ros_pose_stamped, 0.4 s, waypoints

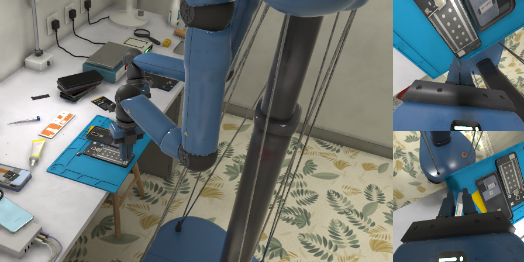R 349 -146 44, -34 33 -88, 25 93 26, 22. L 310 70 54, 0 0 -100, -70 -71 0, 7. Base. Camera -130 1092 989, 17 -79 -59, -94 -30 13
right_pose: {position: {x: 0.3491, y: -0.1459, z: 0.0441}, orientation: {x: -0.100, y: -0.964, z: -0.154, w: 0.192}}
right_gripper: {position: 0.0218}
left_pose: {position: {x: 0.3104, y: 0.0701, z: 0.0545}, orientation: {x: -0.926, y: 0.379, z: 0.001, w: 0.000}}
left_gripper: {position: 0.0065}
base: {forward: 0.0000, left: 0.0000, turn_left: 0.000}

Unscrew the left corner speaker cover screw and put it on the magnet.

right_pose: {position: {x: 0.3493, y: -0.1459, z: 0.0442}, orientation: {x: -0.100, y: -0.964, z: -0.154, w: 0.192}}
left_pose: {position: {x: 0.3579, y: 0.0733, z: 0.0583}, orientation: {x: -0.933, y: 0.360, z: 0.000, w: -0.001}}
left_gripper: {position: 0.0000}
base: {forward: 0.0002, left: 0.0001, turn_left: 0.000}
